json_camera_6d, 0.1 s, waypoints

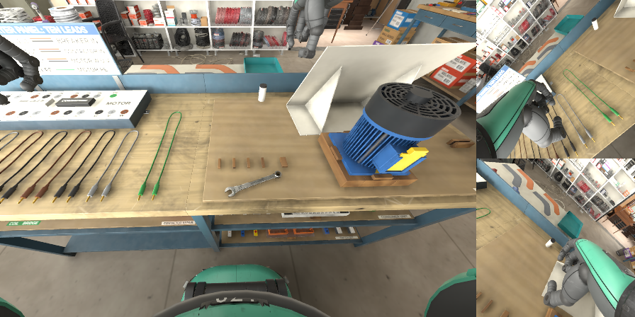R 127 -232 352, -4 62 79, -18 -78 60, 27, tips 16 18 107, 16 76 108, 6 43 74, -10 40 66, -21 39 60. L -336 -91 245, 0 63 78, -15 77 -62, 13, tips 17 -27 106, 18 -67 108, 6 -43 74, -10 -40 66, -22 -39 59. Base. Head -2 43. Camera 410, 0 -63 -78
{"right": {"position": [0.127, -0.232, 0.352], "rotation": [-0.984, 0.114, -0.140, -0.176, -0.779, 0.601], "gripper": 0.027, "thumb": [0.016, 0.018, 0.107], "index": [0.016, 0.076, 0.108], "middle": [0.006, 0.043, 0.074], "ring": [-0.010, 0.040, 0.066], "little": [-0.021, 0.039, 0.060]}, "left": {"position": [-0.336, -0.091, 0.245], "rotation": [0.988, 0.120, -0.092, -0.151, 0.767, -0.624], "gripper": 0.013, "thumb": [0.017, -0.027, 0.106], "index": [0.018, -0.067, 0.108], "middle": [0.006, -0.043, 0.074], "ring": [-0.010, -0.040, 0.066], "little": [-0.022, -0.039, 0.059]}, "base": [0.000, 0.000, 0.000], "head": [-0.034, 0.749]}

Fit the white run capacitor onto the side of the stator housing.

{"right": {"position": [0.120, -0.264, 0.428], "rotation": [-0.978, -0.145, -0.150, 0.032, -0.816, 0.578], "gripper": 0.027, "thumb": [0.015, 0.018, 0.107], "index": [0.017, 0.076, 0.108], "middle": [0.006, 0.044, 0.074], "ring": [-0.010, 0.040, 0.065], "little": [-0.021, 0.039, 0.059]}, "left": {"position": [-0.336, -0.091, 0.246], "rotation": [0.988, 0.120, -0.093, -0.151, 0.766, -0.624], "gripper": 0.013, "thumb": [0.017, -0.027, 0.106], "index": [0.018, -0.067, 0.107], "middle": [0.006, -0.043, 0.074], "ring": [-0.010, -0.040, 0.065], "little": [-0.022, -0.039, 0.060]}, "base": [0.000, 0.000, 0.000], "head": [-0.033, 0.749]}
